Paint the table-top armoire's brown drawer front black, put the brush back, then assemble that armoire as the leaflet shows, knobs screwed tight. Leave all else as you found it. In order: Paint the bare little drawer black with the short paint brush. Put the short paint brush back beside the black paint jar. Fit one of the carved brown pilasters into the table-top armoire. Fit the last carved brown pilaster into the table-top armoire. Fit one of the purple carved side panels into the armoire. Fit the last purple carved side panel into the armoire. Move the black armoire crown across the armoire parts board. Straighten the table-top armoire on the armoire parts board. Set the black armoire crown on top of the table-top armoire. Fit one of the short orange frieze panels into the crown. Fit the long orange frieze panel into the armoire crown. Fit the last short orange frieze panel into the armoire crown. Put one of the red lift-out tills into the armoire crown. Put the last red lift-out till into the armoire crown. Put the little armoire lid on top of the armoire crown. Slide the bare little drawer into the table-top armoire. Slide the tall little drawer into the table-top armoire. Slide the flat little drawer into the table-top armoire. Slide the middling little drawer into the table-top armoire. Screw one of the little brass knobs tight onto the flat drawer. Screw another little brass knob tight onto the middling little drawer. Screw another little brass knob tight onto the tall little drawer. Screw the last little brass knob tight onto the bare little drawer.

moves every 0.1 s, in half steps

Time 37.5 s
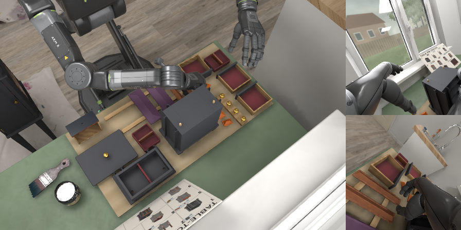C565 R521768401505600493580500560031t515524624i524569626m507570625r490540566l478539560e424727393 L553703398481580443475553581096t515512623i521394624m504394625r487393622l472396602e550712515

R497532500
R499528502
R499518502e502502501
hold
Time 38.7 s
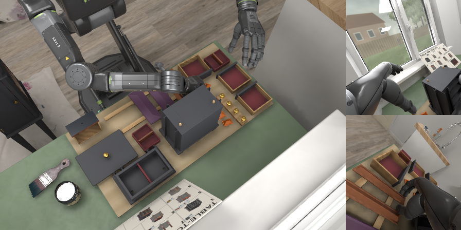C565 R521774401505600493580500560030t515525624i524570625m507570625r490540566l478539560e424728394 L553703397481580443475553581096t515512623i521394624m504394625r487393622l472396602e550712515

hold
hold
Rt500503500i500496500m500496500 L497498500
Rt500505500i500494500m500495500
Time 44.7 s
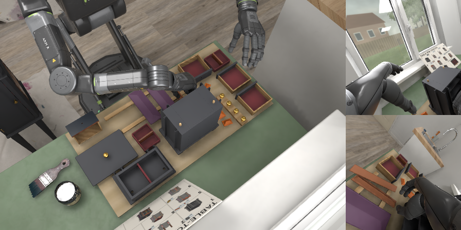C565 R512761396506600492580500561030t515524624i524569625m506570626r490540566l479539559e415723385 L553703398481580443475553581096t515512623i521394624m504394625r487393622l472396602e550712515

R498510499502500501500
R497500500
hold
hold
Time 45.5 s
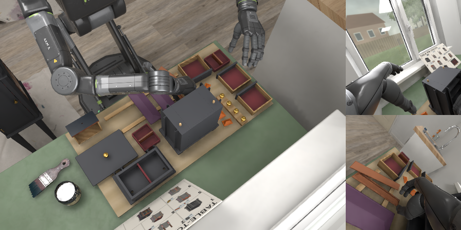C565 R512766395505600493580500561030t515524624i524569625m506570626r490540566l479539559e415724386 L553703398481580443475553581096t515512623i521394624m504394625r487393622l472396602e550712515

R497536500
R497530500
R498524499
R497514500
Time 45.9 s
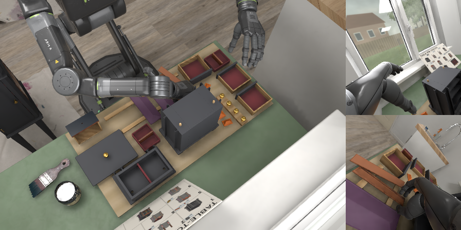C565 R512773395505600493579500561030t515524624i524569625m506570626r490540566l479539559e415727387 L553703398481580443475553581096t515512623i521394624m504394625r487393622l472396602e550712515

R497504500
hold
hold
R497498500
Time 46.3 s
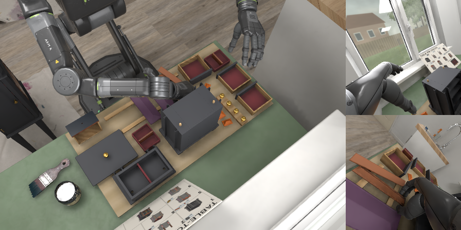C565 R512774395506600493579500561030t515524624i524569625m506570626r490540566l479539559e415727388 L553703398481580443475553581096t515512623i521394624m504394625r487393622l472396602e550712515

R497496500
R497494500
hold
hold
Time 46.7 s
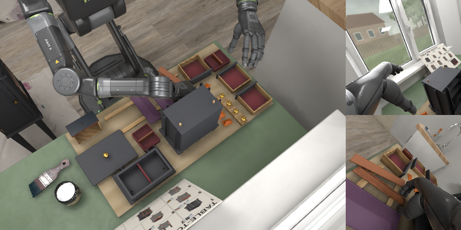C565 R512773395505600493579500561030t515524624i524569625m506570626r490540566l479539559e415727387 L553703397481580443475553581096t515512623i521394624m504394625r487393622l472396602e550712515

hold
Rt500504500i500498500m500497500
R498498499t500506500i500495500m500494500
hold
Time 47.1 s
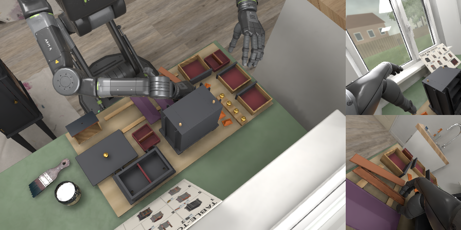C565 R512773395505600493580500561025t515527624i524567625m506567626r490540566l479539559e415727387 L553703398481580443475553581096t515512623i521394624m504394625r487393622l472396602e550712515

Rt500505500i500495500m500494500
Rt500499500i500497500m500499500
Rt500505499i499498500m500497499
Rt501510497i499497499m500496498r500501498l500501498
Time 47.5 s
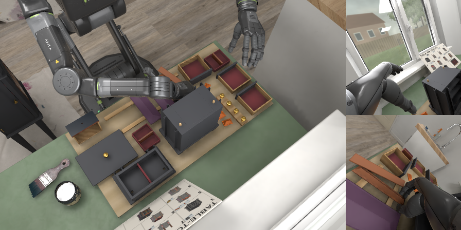C565 R512773395505600493580500561022t515527625i524564626m506564626r490540566l479539559e415727387 L553703398481580443475553581096t515512623i521394624m504394625r487393622l472396602e550712515

Rt501514496i499496498m500495497r500500497l501500497
hold
Ri499494499m500493498r500500497l501501497
Ri499493499r500500497l501501497
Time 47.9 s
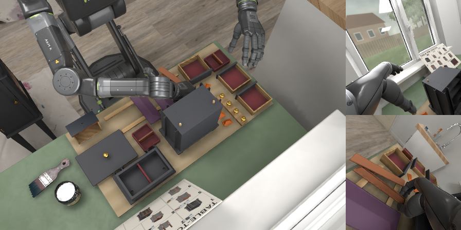C565 R512773395505600493580500561020t515530624i524565625m506565625r490540562l479539556e415727387 L553703398481580443475553581096t515512623i521394624m504394625r487393622l472396602e550712515

hold
Rr500501497l500500498
hold
Rr500501497l500500498
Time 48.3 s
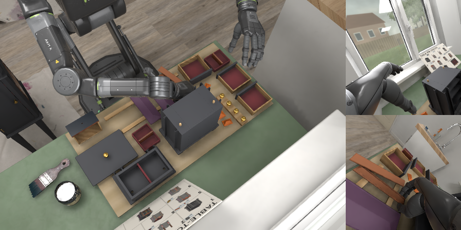C565 R512773395505600493580500561019t515530624i523564626m507564626r490541559l479540553e415727387 L553703398481580443475553581096t515512623i521394624m504394625r487393622l472396602e550712515

hold
hold
Rr500501499l501499501
hold
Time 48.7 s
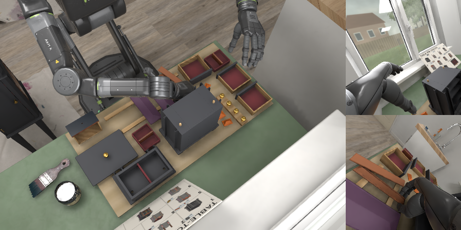C565 R512773395505600493580500561019t515530624i523564626m507564626r490541557l479540552e415727387 L553703398481580443475553581096t515512623i521394624m504394625r487393622l472396602e550712515

hold
Rl501499501
hold
hold
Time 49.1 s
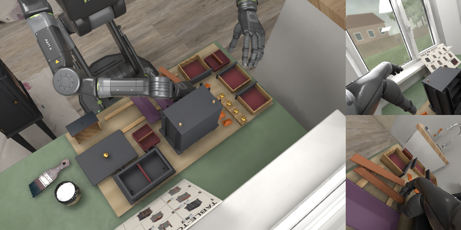C565 R512773395505600493580500561019t515530624i523564626m507564626r490542557l479538553e415727387 L553703398481580443475553581096t515512623i521394624m504394625r487393622l472396602e550712515

hold
hold
hold
R497496500500496500500
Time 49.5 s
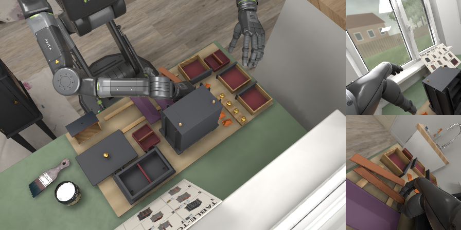C565 R512773395505600493580500561019t515530624i523564626m507564626r490542557l479538553e415727387 L553703398481580443475553581096t515512623i521394624m504394625r487393622l472396602e550712515

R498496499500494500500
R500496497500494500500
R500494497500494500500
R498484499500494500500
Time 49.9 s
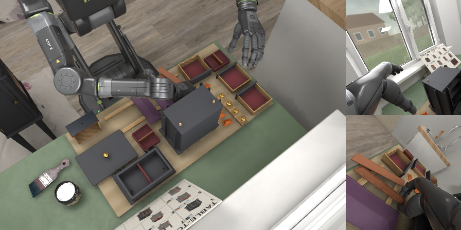C565 R512773395505600493577500564019t515530624i523564626m507564626r490542557l479538553e416727388 L553703398481580443475553581096t515512623i521394624m504394625r487393622l472396602e550712515

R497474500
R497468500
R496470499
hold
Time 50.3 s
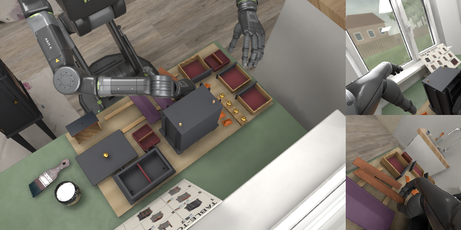C565 R512767395505600493576500565019t515530624i523564626m507564626r490542557l479538553e416724387 L553703398481580443475553581096t515512623i521394624m504394625r487393622l472396602e550712515

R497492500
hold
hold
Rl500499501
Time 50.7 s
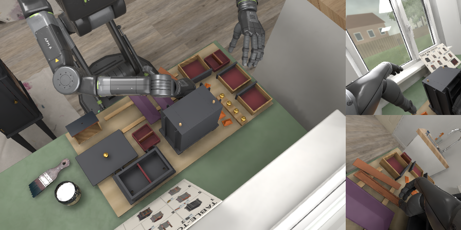C565 R512767395505600494576500565002t516541621i523558624m506558624r490542557l479538553e416724387 L553703398481580443475553581096t515512623i521394624m504394625r487393622l472396602e550712515

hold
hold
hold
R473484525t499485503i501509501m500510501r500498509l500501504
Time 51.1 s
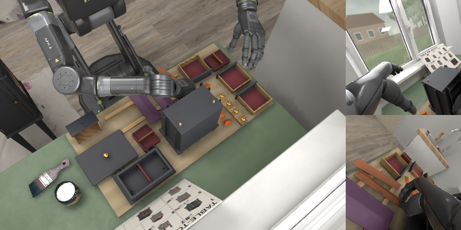C565 R512767395505600493576500565001t516541621i523558624m506557624r490542557l479537554e416724387 L553703398481580443475553581096t515512623i521394624m504394625r487393622l472396602e550712515

R450472553t499482503i501512501m500513501
R431472578503504502500t499484503i501511501m500511501
R429478594506508505500r500500502e451508485
R433484605508508506500r500500501l500501501
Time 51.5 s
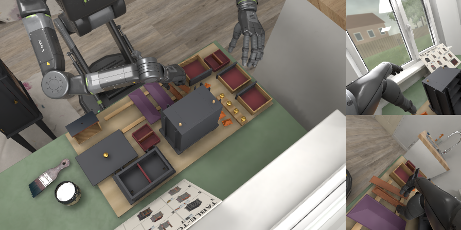C565 R500762409504600495578500563030t515524624i524570625m506570625r490540566l479538558e406726383 L553703398481580443475553581096t515512623i521394624m504394625r487393622l472396602e550712515

R440492605510508507500
R450504585508504506500l500501501
R461514561505502504500
R479530532
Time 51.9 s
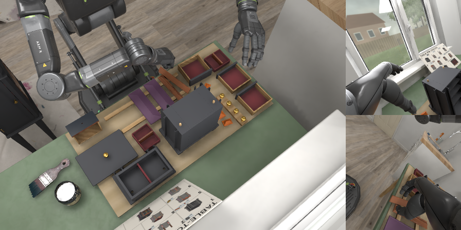C565 R490762428500600499580500560032t515523624i524570625m506570625r490540566l478539559e401730384 L553703398481580443475553581096t515512623i521394624m504394625r487393622l472396602e550712515

R490546513
R496548502
R499540502
R508522506
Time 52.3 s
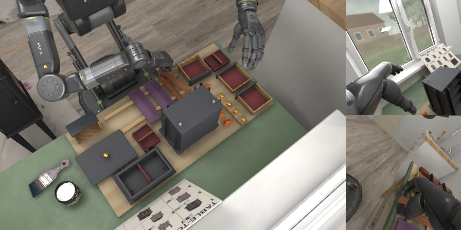C565 R489772429500600500580500560032t515523624i524570625m506570625r490540566l478539559e399734386 L553703397481580443475553581096t515512623i521394624m504394625r487393622l472396602e550712515

R516506515
R520498517
R520496517
R520498517
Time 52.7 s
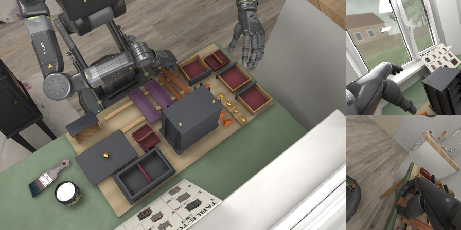C565 R493773432500600500580500560032t515523624i524570625m506570625r490540566l478539559e404735388 L553703398481580443475553581096t515512623i521394624m504394625r487393622l472396602e550712515

R520498517
R516498515
R513496512
R504488505
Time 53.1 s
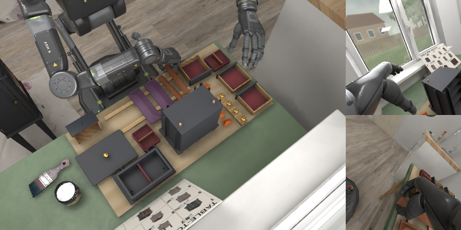C565 R497773435500600500580500560032t515523624i524570625m506570625r490540566l478539559e408736390 L553703398481580443475553581096t515512623i521394624m504394625r487393622l472396602e550712515

R492478497
R489464492
R489454494
R492458497
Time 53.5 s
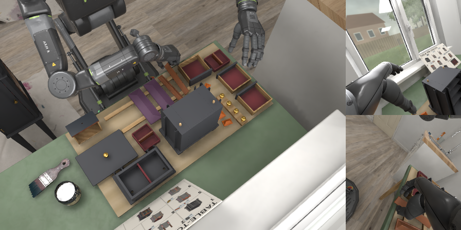C565 R496766435500600500580500560032t515523624i524570625m506570625r490540566l478539559e408733388 L553703397481580443475553581096t515512623i521394624m504394625r487393622l472396602e550712515

R494470498
R497484498
hold
hold
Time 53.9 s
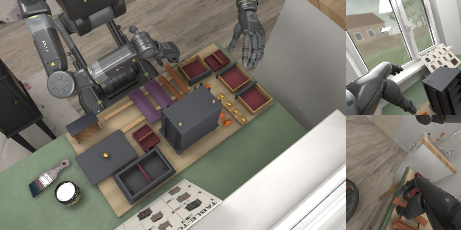C565 R496763434500600500580500560032t515523624i524570625m506570625r490540566l478539559e409731387 L553703398481580443475553581096t515512623i521394624m504394625r487393622l472396602e550712515

hold
hold
hold
Li501500500r500508501l500501501
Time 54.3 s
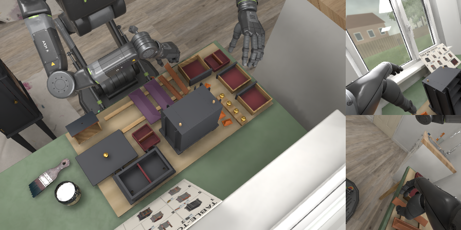C565 R496763434500600500580500560032t515523624i524570625m506570625r490540566l478539559e409731387 L553703398481580443475553581096t515512623i521394624m504394625r487393622l472396602e550712515

Li502500500m501500500r500538496l502520507
Lm502500500r502563471l505552499
Li502500500r502555450l507563472
Lr502529451l505543453
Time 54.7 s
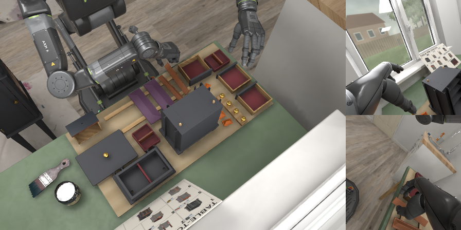C565 R496763434500600500580500560032t515523624i524570625m506570625r490540566l478539559e409731387 L553703398481580443475553581096t515512623i523394624m506394625r489454596l476446602e550712515

Lr501506471l502516460
Ll500500483
Lr501499497l501500497
Rt500499500i500502500 Ll501500498
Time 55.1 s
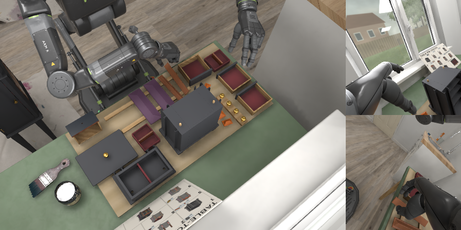C565 R496763434500600500580500560032t515523624i524570625m506570625r490540566l478539559e409731387 L553703398481580443475553581096t515512623i524395624m506394625r490460567l478462563e550712515

Rt500492501i499511502m499492496 Lr500500499
Rt500479502i497521502m499481479
Rt500472500i493528499m500474460 Ll500500499
Rt500473497i493523497m500483458
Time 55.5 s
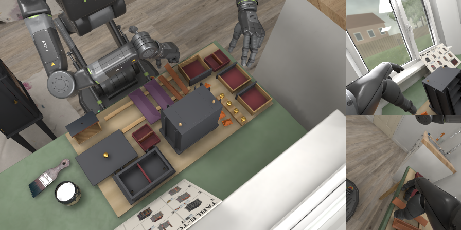C565 R496763434500600500580500560050t515505626i521590627m505550604r490540566l478539559e409731387 L553703398481580443475553581096t515512623i524395624m506394625r490460566l479462561e550712515

Ri494515496m501495474 Ll500499499
Rt500491498m501499490
Ri499503499m501500495
Rm500499496
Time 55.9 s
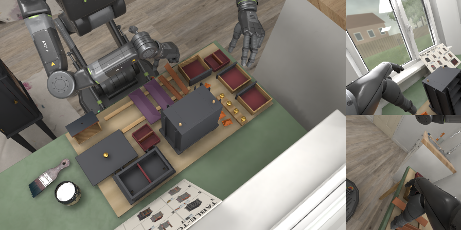C565 R496763434500600500580500560072t515488623i515605623m506544577r490540566l478539559e409731387 L553703398481580443475553581096t515512623i524395624m506394625r490460566l479461560e550712515

hold
hold
hold
hold
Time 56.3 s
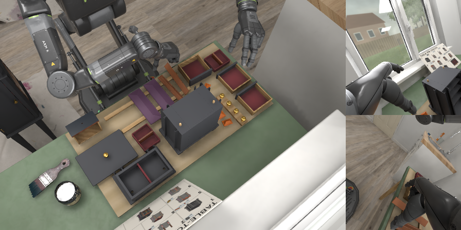C565 R496763434500600500580500560072t515488623i515606624m506543574r490540566l478539559e409731387 L553703398481580443475553581096t515512623i524395624m506394625r490460566l479461560e550712515

hold
hold
R490476477t500508502i500491502 L476518512501508496500t500497501i500506501m500503500
R483452452498500499500t500513502i500485502 L453540522501516488500t500491501i500512501m500509500
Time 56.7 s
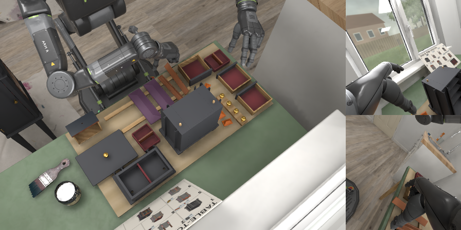C565 R495761433500600500580500560070t515489623i515604624m506543574r490540566l478539559e408730386 L552704398480580443477553582096t515512623i524396625m506394625r490460566l479461560e550713516

R476432432495500494500t500515501i500484501 L437560527504528478500t500488501i500514501m500512500
R474424422493502492500t500511500i500488500 L429568524506540472500t500489500i500512500m500512500
R473420417490502490500t500509500i500489500e459450464 L423576519510546470500t500489500i500511500m500512500
R474422415488502489500t500510500i500488500 L422580514512546471500t500487500i500511500m500512500
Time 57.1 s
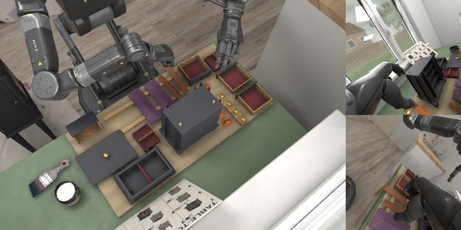C565 R491747417505600495581499559045t515505625i515586625m506543574r490540566l478539559e400722379 L538719404482585451508551586072t515498624i524413626m506409625r490460566l479461560e549717520

R476422416485502486500t500512500i500488500 L419582511516546472500t500486500i500511500m500512500
R474422418484502485500t500510500i500490500 L418580508519546474500t500488500i500512500m500512500
R474420418482502484500t500509500i500495500 L416580504524546475500t500489500i500512500m500512500
R476422416480500483500t500498500 L418580503525544477500t500490500i500506500m500511500
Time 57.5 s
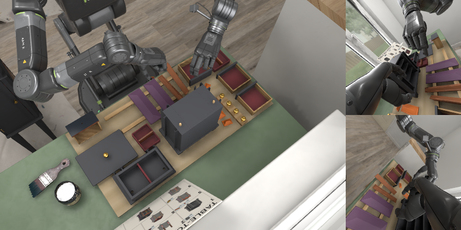C565 R486730399516597483581497558026t515517625i515573626m506543574r490540566l478539559e391713375 L522737406486594469545534582042t515483624i524427626m506424625r490460566l479461560e547721514

R476424416479500484500t500503499i500493499m500500499r500501499l501500499 L419578501528542476500t500492500i500504500m500505500
R476422416478500486500t500503500i500498500m500501500r500501500l501500500 L420578502531540479500t500497500m500504500
R476422419478500486500t500504499i500498499m500501500 L432570501529534482500t500501500i500502500m500501500e485502431
R476422419476500485500t501508499i501495499m500500499r500500499l500500499 L444564501524528485500t500497499i500503499m500504499r500500499l500500499e483502440
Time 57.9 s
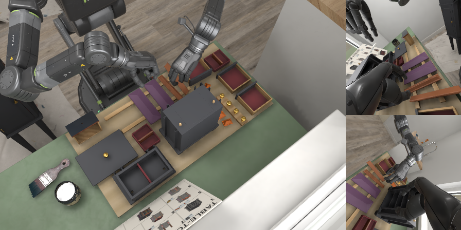C565 R481714381526591469581497559022t515520624i515570625m506544574r490541566l479539559e384706372 L506754407495600492571509570031t515477624i524431626m506431625r490460566l479461560e544723500

R473422419477500488500t500501500i499500500m500500501r500499500l500500501 L463552502517518490500t500499500i500500499m500501500r500499500
R474424422480498490500t500504500i500497500m500499500r500500499l500499500 L480536503509510494500i500499500
R479428429485498494500t499499501i499504501m500500501r500500501l500500501 L493518502r500500501
R481436438488500496500t500499500
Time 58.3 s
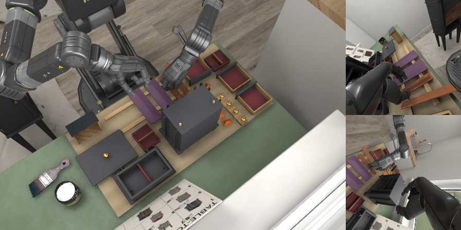C565 R476698363534584457580499560017t515524624i515568625m506543574r490540566l479539559e379699372 L501762408500600500577500564029t515476624i524431625m506432625r490459566l478461559e542725495

R487452455
R490468470496500499500t500499500
R495484486
hold
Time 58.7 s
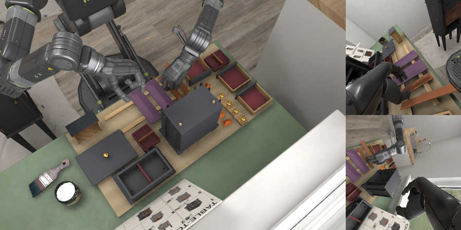C565 R474691356534582454580500560020t515522624i515571626m506544574r490540566l479539560e380696371 L501762408500600500577500564029t515476624i524431625m506432625r490460566l478461559e542725495

hold
hold
hold
hold
